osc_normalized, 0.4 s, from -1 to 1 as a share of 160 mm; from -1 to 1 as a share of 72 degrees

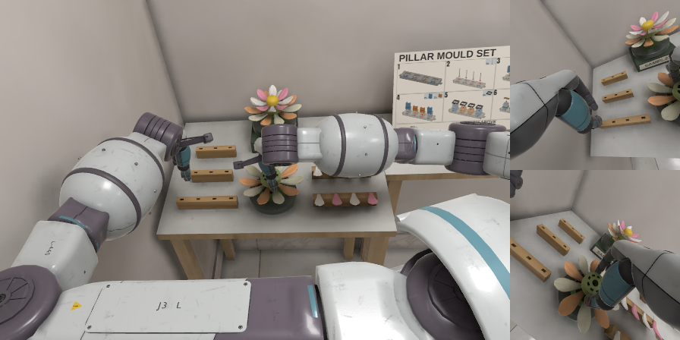R 658 262 94, 3 -2 -100, 99 -11 3, 34, tips 21 21 153, 22 93 155, 9 56 78. L 683 480 170, 0 0 -100, -100 0 0, 5, tips 21 -40 153, 24 -76 155, 8 -55 93. Base. Camera -100 410 928, 68 -10 -72, -25 -96 -11

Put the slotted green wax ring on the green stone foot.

[0.000, 0.000, -0.016, 0.000, 0.000, 0.000, 0.67, -0.009, -0.083, 0.012, -0.012, 0.087, 0.014, 0.000, 0.000, 0.000, 0.000, 0.000, 0.000, 0.000, 0.000, 0.000, 0.92, 0.000, 0.000, 0.000, 0.000, 0.000, 0.000, 0.000, 0.000, 0.000, 0.000, 0.000, 0.000]
